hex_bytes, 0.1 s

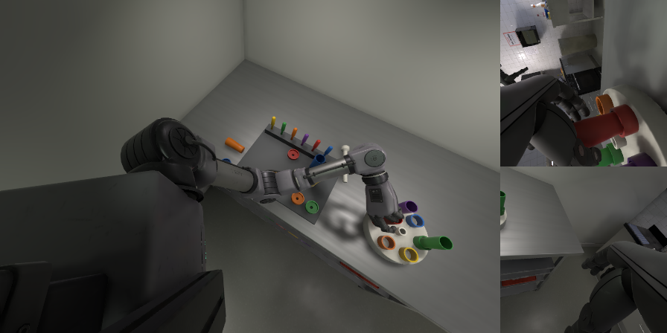R 380 391 -393, 0 100 0, 99 0 15, 96, tips 15 -12 123, 26 105 124, 5 106 125, -16 106 122, -40 102 103. L 446 564 71, 78 48 -41, 47 -1 88, 46, tips 15 -15 124, 23 -76 126, 5 -76 125, -12 -42 58, -28 -40 53. Base. Head 81 66. Camera 1530, 0 91 41, 100 0 0

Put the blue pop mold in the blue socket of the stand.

8008008008008008000008008008008008008008008008008008008008008008008008008008008008007E780080080080080080080080080080381382F80380B81F800800800800800
